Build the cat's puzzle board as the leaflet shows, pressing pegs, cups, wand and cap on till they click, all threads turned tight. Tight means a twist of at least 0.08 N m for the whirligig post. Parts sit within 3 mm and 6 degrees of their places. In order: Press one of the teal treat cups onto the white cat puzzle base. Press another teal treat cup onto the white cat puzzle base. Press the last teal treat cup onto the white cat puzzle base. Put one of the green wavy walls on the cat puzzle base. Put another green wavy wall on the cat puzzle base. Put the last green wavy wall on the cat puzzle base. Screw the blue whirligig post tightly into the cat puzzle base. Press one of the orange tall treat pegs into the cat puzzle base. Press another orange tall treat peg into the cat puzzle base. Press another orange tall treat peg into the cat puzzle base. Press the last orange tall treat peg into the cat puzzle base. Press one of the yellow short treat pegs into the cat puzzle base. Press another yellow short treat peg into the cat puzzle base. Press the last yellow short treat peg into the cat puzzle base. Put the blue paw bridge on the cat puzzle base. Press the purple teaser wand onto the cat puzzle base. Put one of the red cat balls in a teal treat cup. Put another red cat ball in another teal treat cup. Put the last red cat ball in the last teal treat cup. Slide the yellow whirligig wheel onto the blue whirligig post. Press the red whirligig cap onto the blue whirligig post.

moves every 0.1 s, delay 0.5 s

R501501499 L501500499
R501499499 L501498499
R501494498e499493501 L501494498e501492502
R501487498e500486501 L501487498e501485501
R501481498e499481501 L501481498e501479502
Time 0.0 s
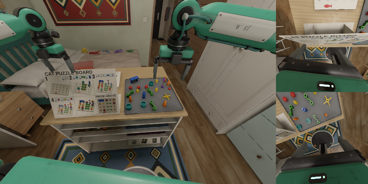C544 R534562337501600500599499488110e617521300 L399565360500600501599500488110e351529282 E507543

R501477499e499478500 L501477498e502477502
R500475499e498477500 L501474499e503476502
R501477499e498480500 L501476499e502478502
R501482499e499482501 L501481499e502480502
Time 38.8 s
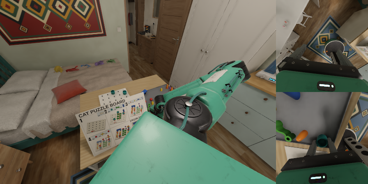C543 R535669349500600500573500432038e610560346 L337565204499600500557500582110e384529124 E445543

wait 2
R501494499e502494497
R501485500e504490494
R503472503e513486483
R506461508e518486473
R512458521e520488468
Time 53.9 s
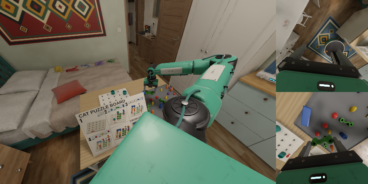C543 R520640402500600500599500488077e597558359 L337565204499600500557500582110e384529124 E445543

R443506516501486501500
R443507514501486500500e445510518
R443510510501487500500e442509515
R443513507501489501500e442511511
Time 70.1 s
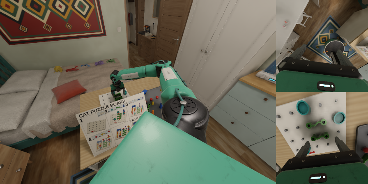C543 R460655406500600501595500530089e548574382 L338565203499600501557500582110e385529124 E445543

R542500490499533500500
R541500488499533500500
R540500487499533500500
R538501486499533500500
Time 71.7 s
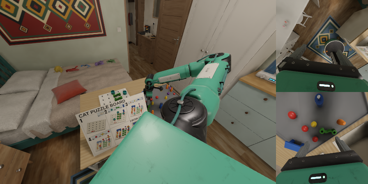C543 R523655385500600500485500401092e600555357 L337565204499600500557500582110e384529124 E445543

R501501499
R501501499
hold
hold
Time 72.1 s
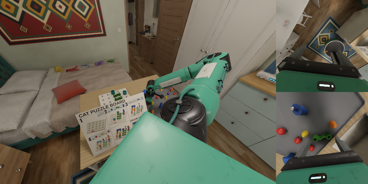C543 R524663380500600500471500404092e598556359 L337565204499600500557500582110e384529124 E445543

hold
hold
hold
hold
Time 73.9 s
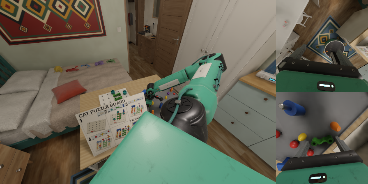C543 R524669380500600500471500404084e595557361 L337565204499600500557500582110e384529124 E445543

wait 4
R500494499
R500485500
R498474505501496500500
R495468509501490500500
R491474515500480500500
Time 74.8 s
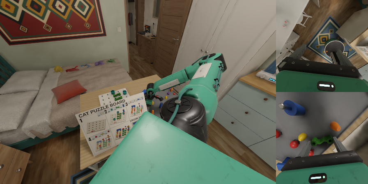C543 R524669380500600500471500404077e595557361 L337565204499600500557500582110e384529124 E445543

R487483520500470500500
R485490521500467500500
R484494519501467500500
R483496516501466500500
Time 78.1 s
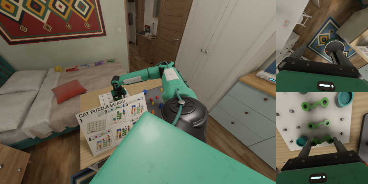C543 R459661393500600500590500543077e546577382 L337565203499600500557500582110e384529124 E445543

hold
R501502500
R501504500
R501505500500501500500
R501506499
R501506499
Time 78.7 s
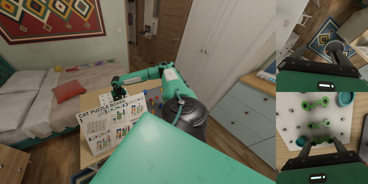C543 R459662393500600500590500544077e546577382 L337565203499600500557500582110e384529124 E445543

R501506499
R501506499
R501506500
R501504500
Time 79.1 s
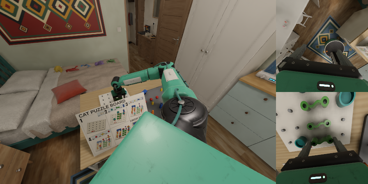C543 R459663393500600500590500543077e546578382 L337565203499600500557500582110e384529124 E445543

hold
hold
R501503500500500501512
hold
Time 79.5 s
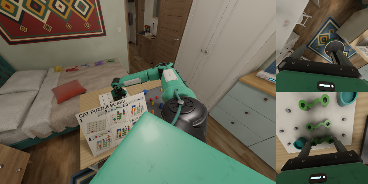C543 R459666393500600500590500543077e545579381 L338565203499600500557500582110e384529124 E445543

hold
hold
R501499499
R502494500
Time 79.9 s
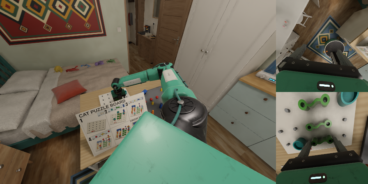C543 R459666393501600501590499543077e545579382 L337565203499600501557500582110e384529124 E445543

R505487502
R515478506
R527472511
R540473516499502500500
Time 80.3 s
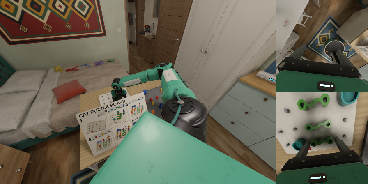C543 R459667393500600500590500543089e545579381 L337565203499600500557500582110e384529124 E445543

R549477518499503500460
R554482518500503500460
R557487517500503500463
R558490513500503500500
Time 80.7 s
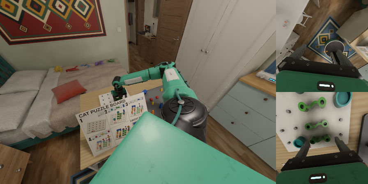C543 R463659395500600501590500543089e553575381 L338565203499600500557500582110e385529124 E445543

R558492510500503499500
R560493505500503499500
R560494500500504500500
R559496493500504500500e540484470
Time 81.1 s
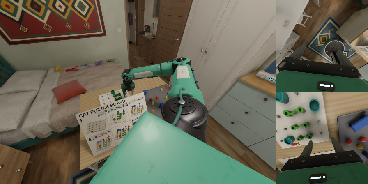C543 R485649403500600500592500539049e573567375 L337565203499600501557500582110e384529124 E445543

R559498487500504500500e538486467
R556499479500504500500e535483465
R552501472500503500500e534481462
R547504466500502499500e529482463
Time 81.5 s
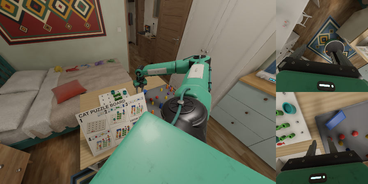C543 R511646406500600500594500534040e591559364 L337565203499600500557500582110e384529124 E445543

R540507463500502499500e523483466
R528511468e514488476
R517512477e508492486
R508511488e503497495
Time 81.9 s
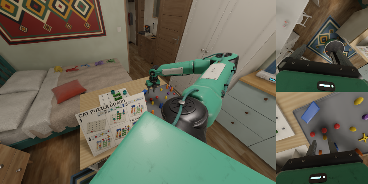C543 R536644399500600500596500529040e607551348 L337565204499600500557500582110e384529124 E445543

R503508495
R501505498
hold
hold
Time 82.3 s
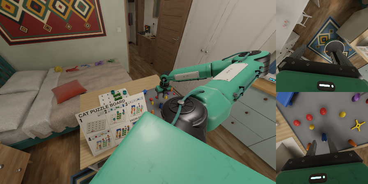C543 R551648385500600500596500527040e615545337 L337565204499600501557500582110e383529125 E445543

hold
R501508499
R501516499
R501524499
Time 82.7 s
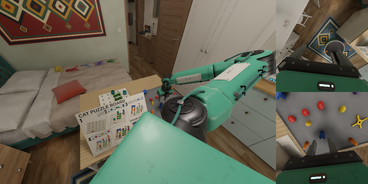C543 R552651383500600500596500527040e615545337 L337565204499600500557500582110e384529124 E445543

R501529499
R500529499500500501500e491509514
R501525499e493509511
R501516499e494506508
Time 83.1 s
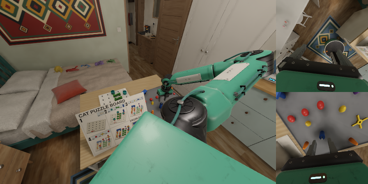C543 R552653383500600500596500527040e614546339 L337565204499600501557500582110e384529124 E445543

R500509499e496503505
hold
hold
R501500500500500500460
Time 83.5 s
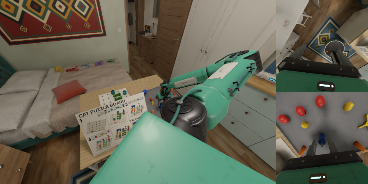C543 R552665383500600500596500527040e610549345 L337565204499600500557500582110e384529124 E445543

hold
hold
hold
hold
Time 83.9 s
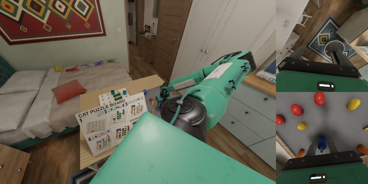C543 R552668383500600500596500527040e609550346 L337565204499600500557500582110e384529124 E445543

hold
hold
hold
hold
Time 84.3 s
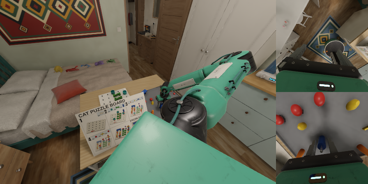C543 R552668383500600500596500527036e609550346 L337565204499600500557500582110e384529124 E445543

hold
R500493499
R497485501
R487475508
R474468515500501500500
R462470522e489511515
R453476528500501500500e480517526
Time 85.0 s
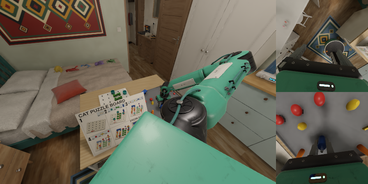C543 R552667383500600500596500527025e609549345 L337565204499600500557500582110e384529124 E445543

R449482531500502500500e473518532
R448487531e467518534
R448491531501502500500
R447492532501502500500
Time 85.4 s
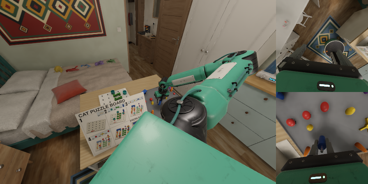C543 R544655388500600500597500526025e608550348 L337565204499600501557500582110e383529125 E445543

R446495532500502500500
R446498532
R446500532501501500500
R446502532501502501500e444512524
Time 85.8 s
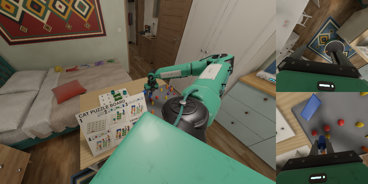C543 R521648402500600499597500524025e594559362 L337565204499600500557500582110e384529124 E445543

R446504532501502501500
R448507532
R450515531501501500500
R454520529
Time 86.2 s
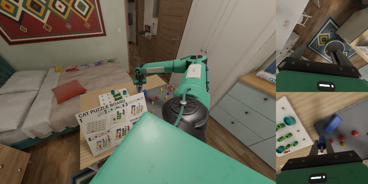C543 R498646416500600499598500521025e572566375 L337565203499600500557500582110e384529124 E445543

R466523521502501500500
R479524513
R492519506
R499512502
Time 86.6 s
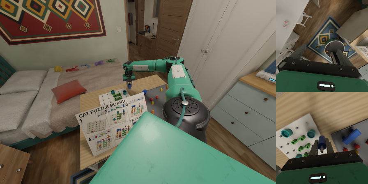C543 R474649431500600499598500519025e545572382 L337565203499600500557500582110e384529124 E445543

R502506501
hold
hold
R501500499
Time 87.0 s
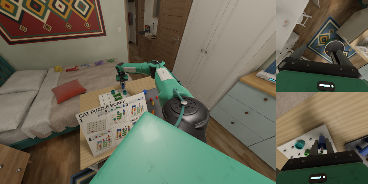C543 R460659439500600499598500517025e529578382 L338565203499600500557500582110e385529123 E445543

hold
R502502499
R502504499
R502504499
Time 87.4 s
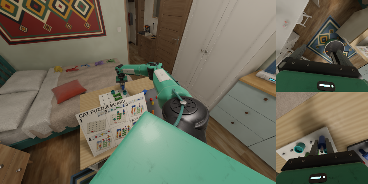C543 R460661440500600500598500517025e529579382 L338565203499600500557500582110e384529123 E445543

hold
R501501499
R501501499
hold
hold
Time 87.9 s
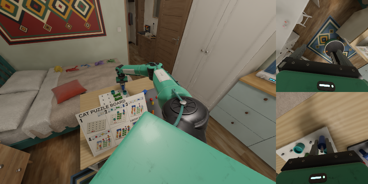C543 R460662440500600500598500517025e529580382 L338565203499600500557500582110e384529123 E445543

hold
R500502499
R500504499
R501505499
R501505499
R501505499
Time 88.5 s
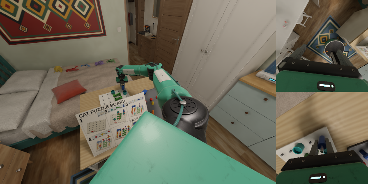C543 R460662439500600500598500517025e529580382 L338565203499600500557500582110e384529123 E445543

R501505499
hold
hold
R501505499500519500500
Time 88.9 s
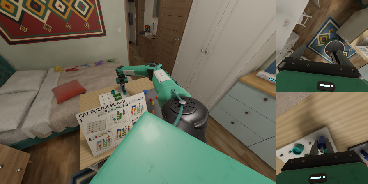C543 R460664439500600500598499517025e528580382 L338565203499600500557500582110e384529124 E445543

R501505499499539500500
R501505499499549501500
R501505499499553501500e496499501
R501505499499554501500
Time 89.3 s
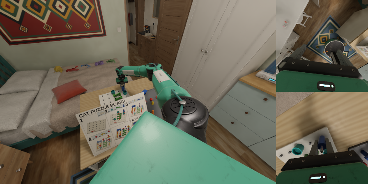C543 R460664440500600500599500517025e528581382 L337565203499600501557500582110e384529124 E445543

R501505499499554501500
R501505499499555501500
R501505499499555501500
R501505499499555501500
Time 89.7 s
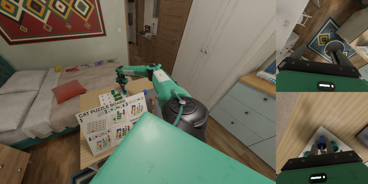C543 R460664440500600500587500451025e527580382 L337565203499600501557500582110e384529124 E445543

R501505499499555501500
R501505499499554500500
R501505499499554500500
R501505499499555501500
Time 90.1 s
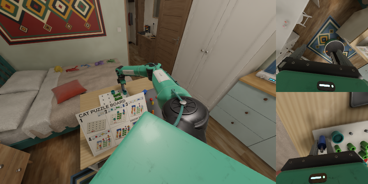C543 R460664440500600500523500403025e527580382 L337565203499600501557500582110e384529124 E445543

R501505499499555501500
R501505499499555500500e495499500
R501505499499555501500
R501505499499555501500
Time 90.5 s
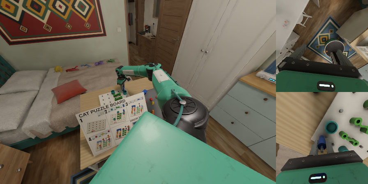C543 R460664440500600500443501418025e527580382 L337565203499600501557500582110e384529124 E445543

R501505499499555501500
R501505499499554501500
R501505499499555501500
R501505499499555502500
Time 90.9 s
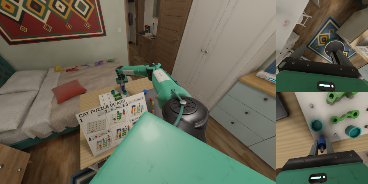C543 R460664440500600501401501487025e527580383 L337565203499600501557500582110e384529124 E445543

R501505499499555502500
R501505499499555501500
R501505499499554501500
R501505499499551501500e497499500
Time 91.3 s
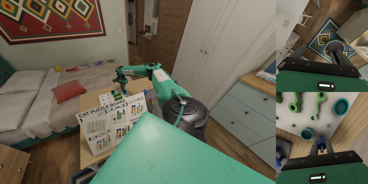C543 R460664440501600501423500564025e527580382 L337565203499600501557500582110e384529124 E445543

R501504499499544501500
R501501499500527501500
R501498499
hold
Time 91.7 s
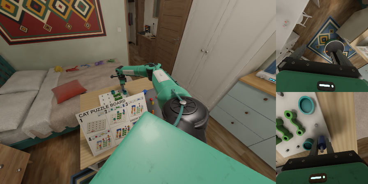C543 R460664440501600500496500600025e527580382 L337565203499600501557500582110e384529124 E445543

hold
hold
hold
R501498499500501501512
